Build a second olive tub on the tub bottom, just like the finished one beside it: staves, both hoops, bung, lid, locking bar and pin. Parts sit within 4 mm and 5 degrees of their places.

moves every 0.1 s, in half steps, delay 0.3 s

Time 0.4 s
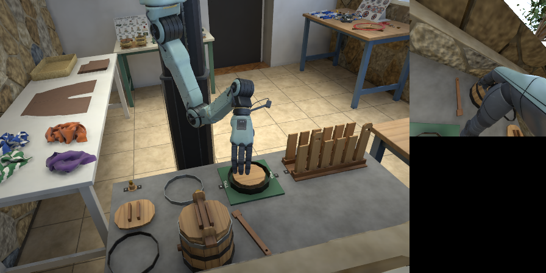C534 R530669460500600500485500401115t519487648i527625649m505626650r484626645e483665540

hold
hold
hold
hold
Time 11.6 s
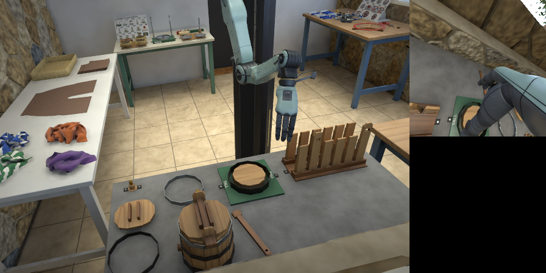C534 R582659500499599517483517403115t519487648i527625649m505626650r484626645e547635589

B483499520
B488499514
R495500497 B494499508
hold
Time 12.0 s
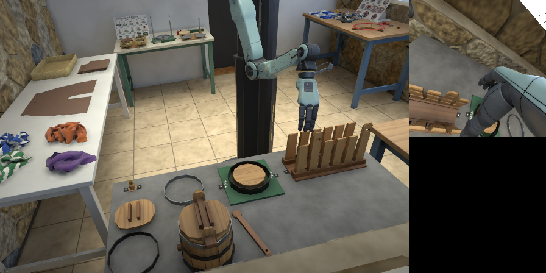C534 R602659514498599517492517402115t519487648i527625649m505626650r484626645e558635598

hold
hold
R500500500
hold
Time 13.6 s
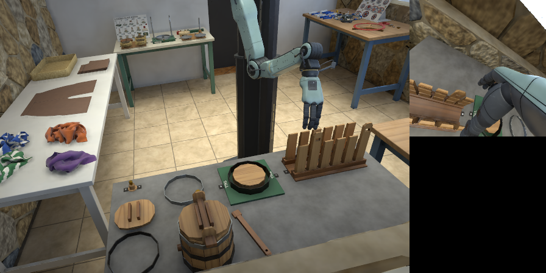C534 R603659514498599517493517402115t519487648i527625649m505626650r484626645e560635599

hold
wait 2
R515508499502496500500
R536518495502492498500
R561532492504488499500
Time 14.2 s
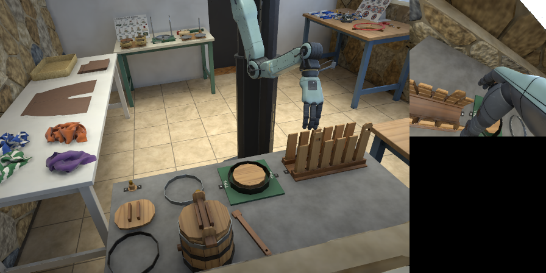C534 R603659514498599517493517402115t519487648i527625649m505626650r484626645e560635599

R582544489506484499500
R595550487509482498500
R601552488509480498500
R598552490507480497500
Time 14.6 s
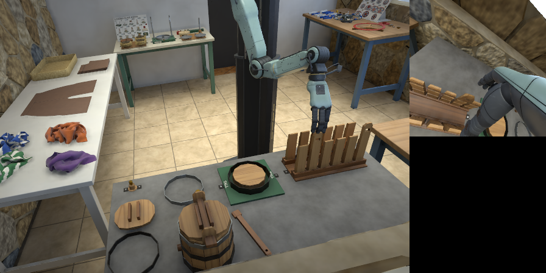C534 R616666513496598521502521402115t519487648i527625649m505626650r484626645e565632596

R588546490505482495500
R567534492503486495500
R542522495503490496500
R521510498
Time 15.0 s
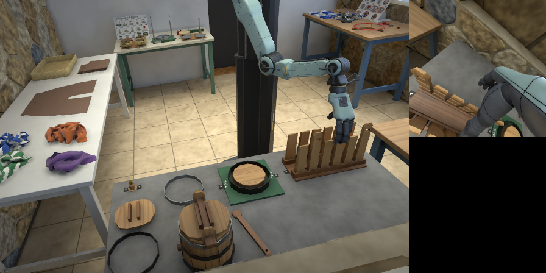C534 R637677511494596527517528405115t519487648i527625649m505626650r484626645e576625588

hold
hold
hold
hold
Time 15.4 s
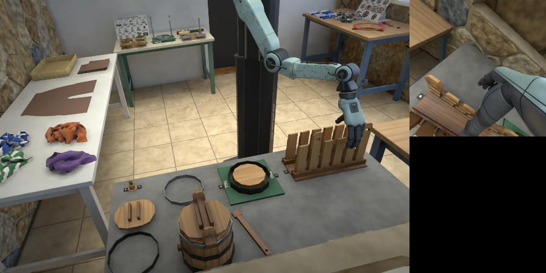C534 R643680510493596528521529407115t519487648i527625649m505626650r484626645e579622585

Rr500498500
Ri502500500m501500500r500477500
Ri503500500m502500500r501439484
Rm503500500r502428449
Rr502452438
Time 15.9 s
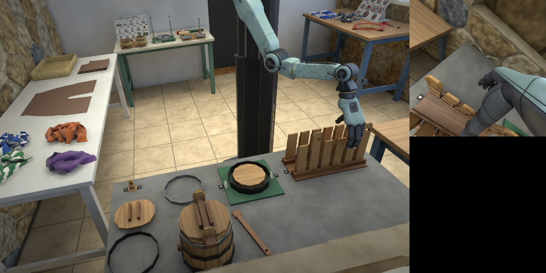C534 R643680510494596528521529407115t519487648i527625649m505626650r484624646e579622586

Rr502485454
Rr501498486
Rr501500495
Rt500507501i497499500m497492500
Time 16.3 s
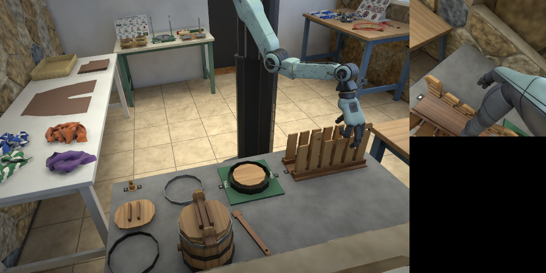C534 R643680510494596528521529407115t519487647i530625649m508626650r486548590e579622586

Rt498508501i498493502m497486501r500501497
Rt499509501i499486503m497486501
Rt500513500i502486503m497490501
Rt501512500i503486502m499486499
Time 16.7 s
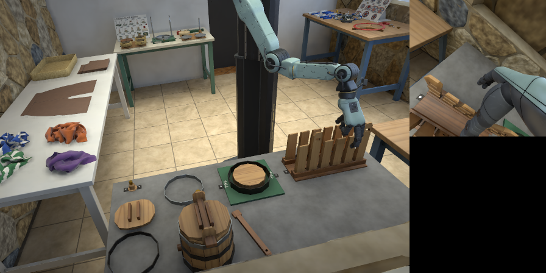C534 R643680510494596528521529407108t519493649i528623650m506618650r487548580e579622586

Ri502486502m500487499
Ri501486501m501487498
Ri499486500m501487497
Rt500501500i499486499m500487497
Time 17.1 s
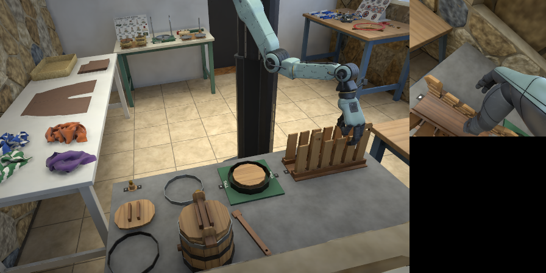C534 R643680510494596528521529407080t519506649i531606653m504603650r487548580e579622586

Ri499486499m500488497
Ri499486498m500488496
Ri499487497m501488495
Ri498487497m501488495
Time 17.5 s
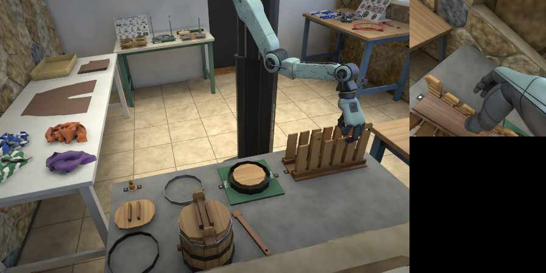C534 R643680510494596528521529407058t519508649i530585653m505585647r487548580e579622586

R500502500i499487496m501489494
R501514494i499487496m501489494
R502530490i499488495m501490493
R502548488i499490495m500491494
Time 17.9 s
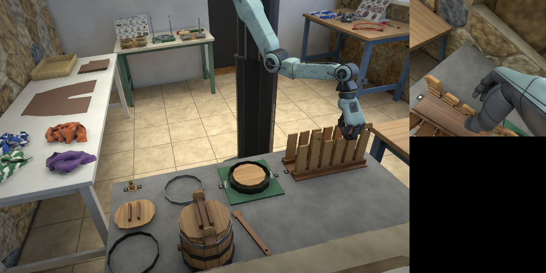C534 R643680510494596528521529407042t519508649i528568649m506569640r487548580e579622586

R502560492i499493496m500491495
R498556500i500495496m500492496
R497544505i500496497m501492496
R497528505i500497497m500493496
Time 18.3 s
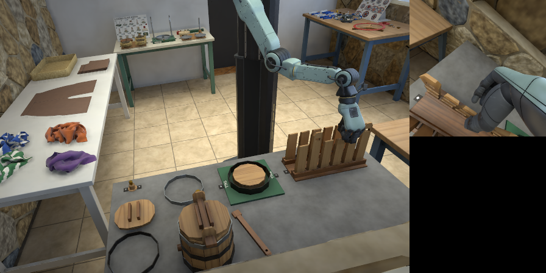C534 R643690508493596529521529407029t519508649i527554643m506557632r487548580e580620584

R499516506i499497497m500494497
Ri499498497
R500502502i500498497
Rt500499500i500498497
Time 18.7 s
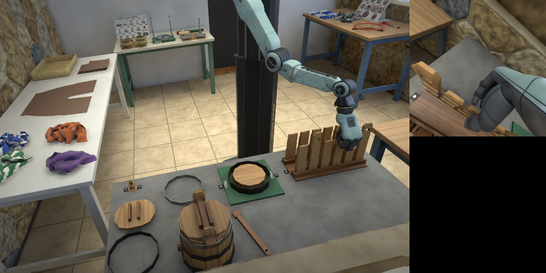C534 R643697509494596528521529407022t519508649i527550639m507547627r487548580e580621584

Ri500497496
Rt499522500
Rt497520501i499498497
Rt499527498i500498497
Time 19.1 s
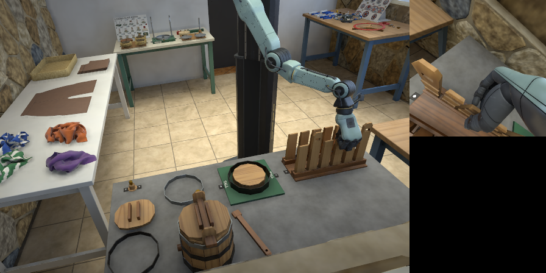C534 R643698509494596528521529407020t519507649i526547635m506546627r487548580e580621584

Rt501529494i500497496
Rt500532492i499495495m501498498
Rt499531492i500492493m501496497
Rt498530492i500491492m501494496
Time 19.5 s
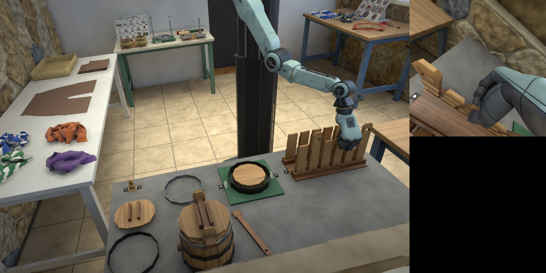C534 R643697509494596528521529407005t518523650i526547633m506547627r487548580e580621584

Rt496530492m501493496
Rt495530492
hold
hold
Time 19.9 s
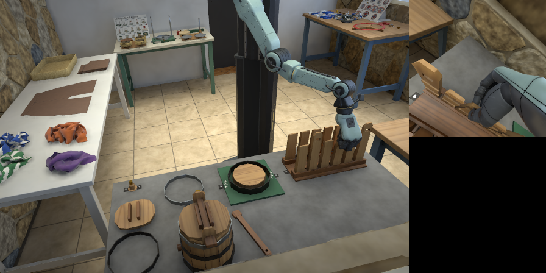C534 R643697509494596528521529407004t518525649i527548633m507549627r487548580e580621584

R500492500
R500480500
R500462498498502500500
R499450494500504500500
R498452481500512500500
R495460466500524500500
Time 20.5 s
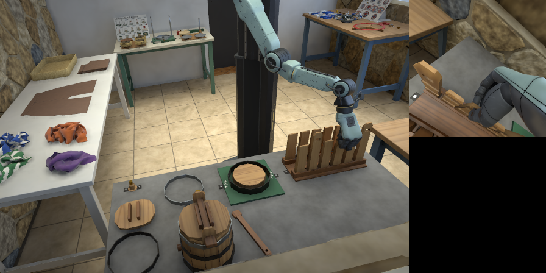C534 R643694509494596528521528406004t514525649i527547632m507549629r487548580e579622585

R484476452500536500500
R474486441500546500500
R459492444500554500500
R445494452498556500500
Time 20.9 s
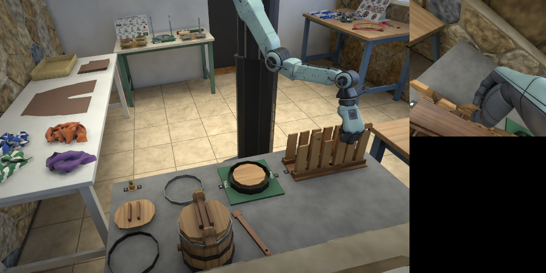C534 R642684502499596528504528404004t510525648i527547631m507550629r487548580e581618581

R432494463498556502500
R422494473500556502500
R412492481498556500500
R402494488500556500500
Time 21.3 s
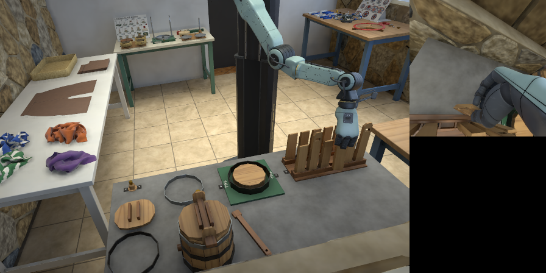C534 R632683491510596526469528409004t510525648i527547631m507550629r487548580e580614574

R395494496500556500500
R391494504500554500500
R388496509502554500500
R387496511504554501500
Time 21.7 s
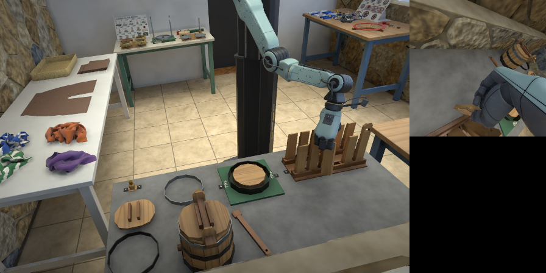C534 R612682487521596518433528431003t510525648i527547631m507550629r487548580e572618575

R386500515504552501500
R388504517502552500500
R390508520502552502500
R392510520502552502500
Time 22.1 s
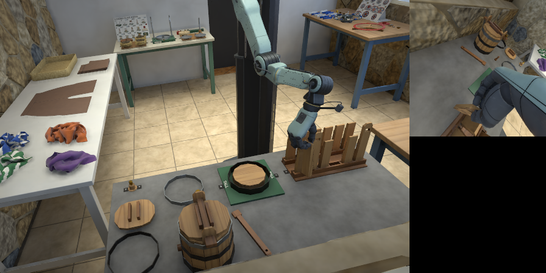C534 R584681489528596507409529470003t510525648i527547631m507550629r487548580e562624577

R400512520502552500500
R415514517504548501500
R443512510504534501500
R468508506502520500500
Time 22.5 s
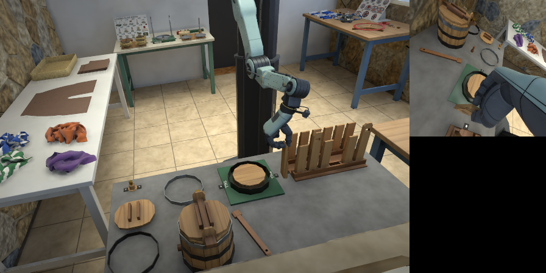C534 R563683492529596497404529504003t510525648i527547631m507550629r487548580e552627579

R485502503500510502500
R493500503500504502500
hold
hold
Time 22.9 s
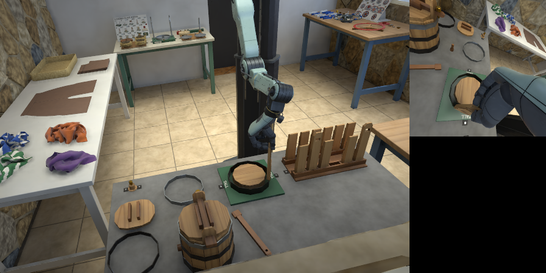C534 R552685494527596492408529527003t510525648i527547631m507550629r487548580e549627579

hold
hold
hold
R500502502500504498500
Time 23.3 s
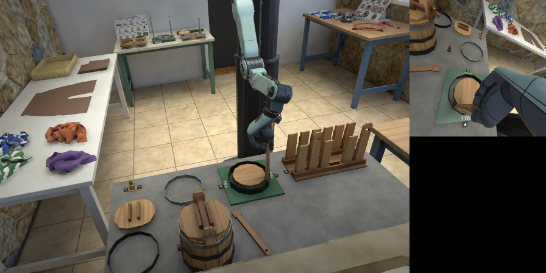C534 R551685494527596492408528528003t510525648i527547631m507550629r487548580e549627579

R499504504500508498500
R497506504502508498500
R499510504502508498500
R500516502
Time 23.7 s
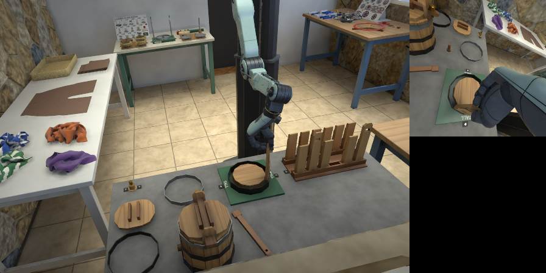C534 R551686495527596491410529532003t510525648i527547631m507550629r487548580e549627579

R500522502500504498500
R500524502
R500526502500500500500
R500526502
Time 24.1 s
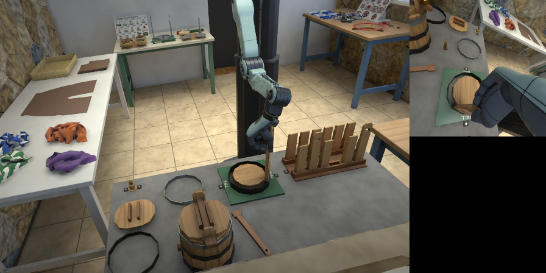C534 R551690495528596491411529536003t510525648i527546631m507550629r487548580e549627578

R500524500
R500518500
R499520504
hold
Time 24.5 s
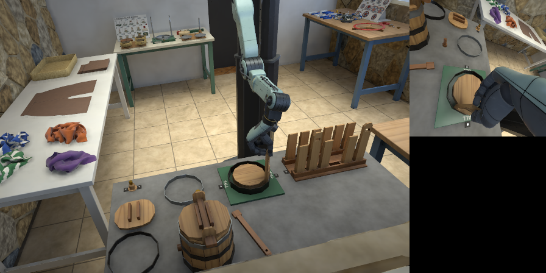C534 R551694495528595491411530535003t510525648i527546630m507549628r487548580e549626578

hold
hold
Rt511480501i499494494m499496499
Rt510476500i499492492m499495498
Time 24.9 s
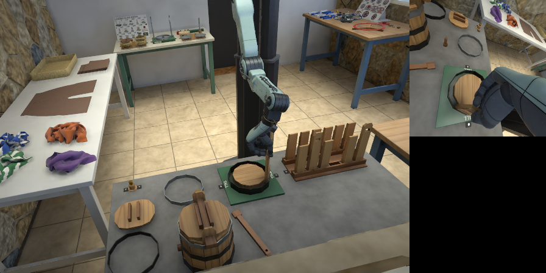C534 R551695495529595490411531535003t510524648i527545629m507548627r487548580e548626578

Rt510478500i498492492m499495499
Rt504487499i499498497m500499500
Rt498498500i500501501m501502501
Rt495502500i501505504m501503501
